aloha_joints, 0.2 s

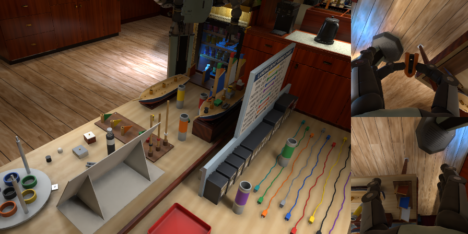R joints 131 57 -105 144 -84 29 53, 339 -239 1092, 0 0 -100, -54 84 0, 126, tips 0 -75 145, 23 74 147, 0 74 147, -23 74 147. L joints 121 30 -118 109 -71 23 -36, 493 153 1037, -3 1 -100, 92 -38 -3, 19, tips 0 22 129, 23 -78 145, 0 -15 131, -23 -82 144. Torso joints 756. Base. Camera 2219 -980 1726, -75 32 -57, 34 94 7
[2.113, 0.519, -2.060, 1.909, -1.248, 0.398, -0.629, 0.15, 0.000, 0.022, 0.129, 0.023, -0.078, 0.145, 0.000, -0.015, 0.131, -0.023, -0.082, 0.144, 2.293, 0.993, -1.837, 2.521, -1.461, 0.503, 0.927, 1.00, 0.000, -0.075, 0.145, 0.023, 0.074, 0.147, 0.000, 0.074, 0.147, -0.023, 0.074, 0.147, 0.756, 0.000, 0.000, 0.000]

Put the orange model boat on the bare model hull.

[2.113, 0.517, -2.060, 1.908, -1.248, 0.399, -0.627, 0.04, 0.000, 0.015, 0.126, 0.023, -0.078, 0.145, 0.000, -0.005, 0.126, -0.023, -0.082, 0.144, 2.293, 0.996, -1.837, 2.521, -1.462, 0.503, 0.924, 1.00, 0.000, -0.075, 0.145, 0.023, 0.074, 0.147, 0.000, 0.074, 0.147, -0.023, 0.074, 0.147, 0.756, 0.008, -0.060, 0.060]
